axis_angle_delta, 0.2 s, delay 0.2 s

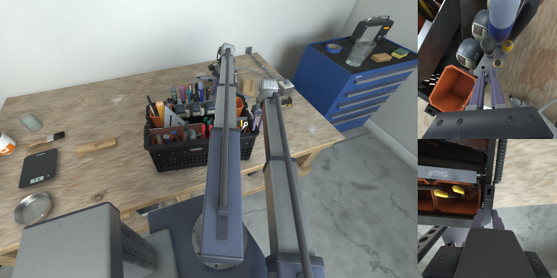R 415 588 240, 0 0 -100, 99 -17 0, 21. L 302 881 256, -33 -16 -93, -42 91 -1, 10. Camera -15 75 934, 21 59 -78, 94 -33 0

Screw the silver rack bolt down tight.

right position: 0.0 0.0 0.0; rotation: -0.39 -0.91 0.11 0.1; gripper: 1.8
left position: 0.0 0.1 -0.1; rotation: 0.02 -0.01 -1.00 28.1; gripper: 0.7
